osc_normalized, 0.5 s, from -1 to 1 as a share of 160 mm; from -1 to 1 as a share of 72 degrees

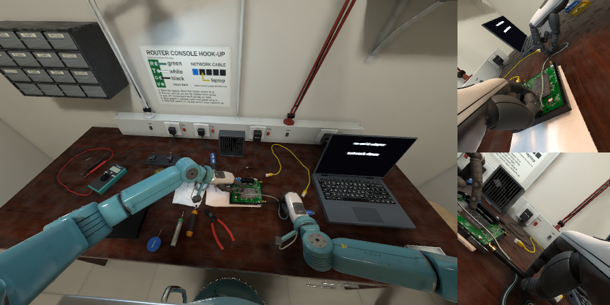R 438 -196 771, 47 0 -88, 88 1 47, 0, tips 15 36 125, 16 55 126, 6 43 74. L 481 27 764, 5 -14 -99, -36 92 -15, 0, tips 33 -78 95, 29 -110 121, 5 -40 64. Base. Head 3 47. Camera 156 5 1342, 69 4 -73, 6 -100 0

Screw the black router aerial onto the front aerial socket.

[0.026, -0.010, -0.011, -0.008, 0.489, -0.008, 1.00, 0.010, 0.101, -0.048, 0.018, -0.091, -0.049, 0.000, 0.001, -0.025, 0.000, 0.000, 0.000, 0.000, 0.000, 0.000, 1.00, 0.000, 0.000, 0.000, 0.000, 0.000, 0.000, 0.000, 0.000, 0.000, 0.000, 0.000, 0.000, 0.000, 0.000]
